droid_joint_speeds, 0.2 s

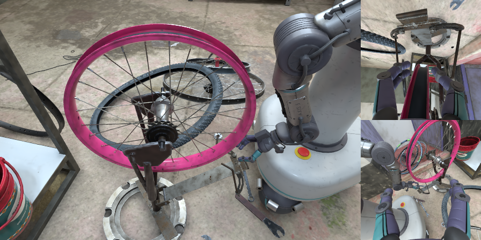R joints 132 53 25 125 23 -21 -16, 301 -89 674, 18 87 -47, 93 -31 -22, 83, tips 0 -50 96, 8 49 97, -8 49 97. L joints 59 -1 2 86 4 72 -91, 259 178 326, 71 4 -70, -6 100 0, 32, tips 0 22 96, 8 -21 96, -8 -21 97. Torso joints 18. Camera 360 595 877, 11 -68 -73, -99 -15 -1

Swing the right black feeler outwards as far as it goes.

[0.00, 0.00, 0.00, 0.00, 0.00, 0.00, 0.00, 0.00, 0.000, 0.000, 0.000, 0.000, 0.000, 0.000, 0.000, 0.000, 0.000, 0.04, -0.29, 0.17, -0.18, 0.31, -0.17, -0.24, 0.62, 0.000, 0.000, 0.000, 0.000, 0.000, 0.000, 0.000, 0.000, 0.000, 0.000]
